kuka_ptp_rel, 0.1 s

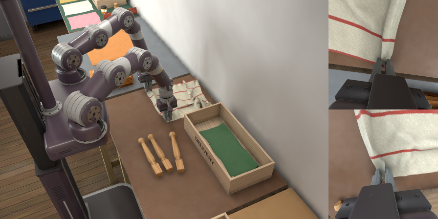R joints -32 70 16 65 1 29 -59, 458 63 814, 0 1 -100, 100 0 0, 14. L joints 21 78 -10 98 0 14 -111, 446 339 813, 0 0 -100, -100 0 0, 15. Torso joints 806. Base. Camera 64 -1060 1923, 24 71 -66, 93 -37 -6

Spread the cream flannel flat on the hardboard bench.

R: PTP_REL {A1 0.15, A2 0.38, A3 -0.30, A4 -0.49, A5 0.26, A6 0.59, A7 -0.36}
R: GRIP(11.2)
L: PTP_REL {A1 -0.08, A2 0.13, A3 -0.08, A4 -0.35, A5 -0.02, A6 0.32, A7 0.12}
L: GRIP(12.1)
